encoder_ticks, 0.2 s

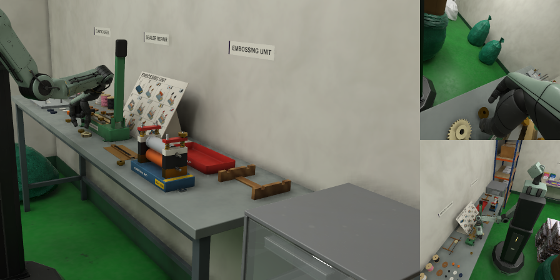R joints -113 28 71 37 -100 -89, -239 445 42, 0 0 -100, -88 -47 0, 26, tips 19 25 149, 20 88 150, 8 53 90, -13 49 80. Torso joints 688. Base. Camera 1737 -220 534, -79 55 -26, 57 82 3
763,2362,2854,2472,912,1037,26,19,25,149,20,88,150,8,53,90,-13,49,80,688,0,0,2048

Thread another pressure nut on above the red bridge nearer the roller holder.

763,2356,2840,2468,936,1028,26,19,25,149,20,87,150,8,52,89,-13,49,80,688,0,0,2048
